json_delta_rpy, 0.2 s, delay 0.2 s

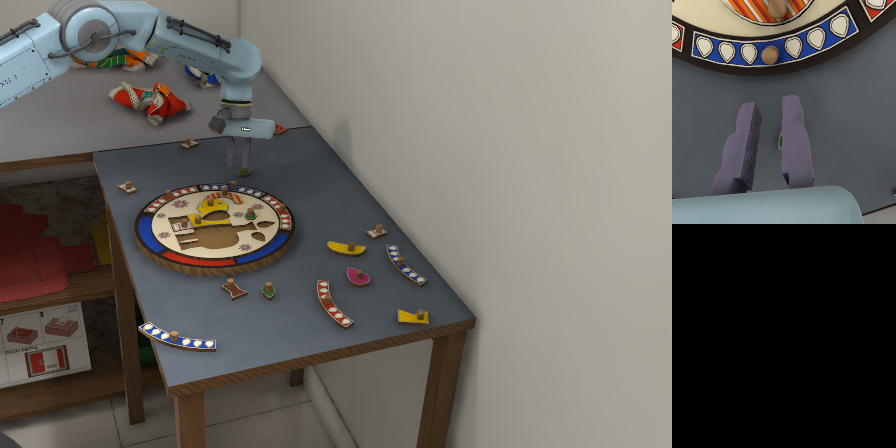R 690 128 64, -12 -25 -96, -90 44 0, 18. Base. Camera 292 -1278 831, 35 77 -53, 92 -38 6

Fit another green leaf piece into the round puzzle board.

{"arm": {"position": {"x": 9.7, "y": 16.4, "z": -7.3}, "rotation": {"roll": 4.6, "pitch": -2.1, "yaw": 0.4}}}
